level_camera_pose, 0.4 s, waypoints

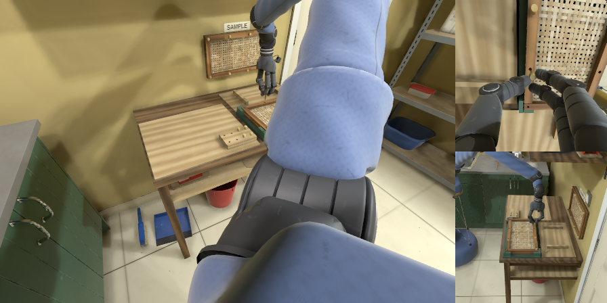R 188 468 975, 6 100 -5, 44 -7 -89, 0, tips 0 -11 176, 15 16 178, -15 6 176. Base. Head -63 42. Camera 582, 0 67 74, 100 0 0
R547617494506600495544493411000t500500500i500500500m500500500 B500500500 E500500

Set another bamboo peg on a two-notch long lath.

R547618494505600496544494411000t500506498i500490496
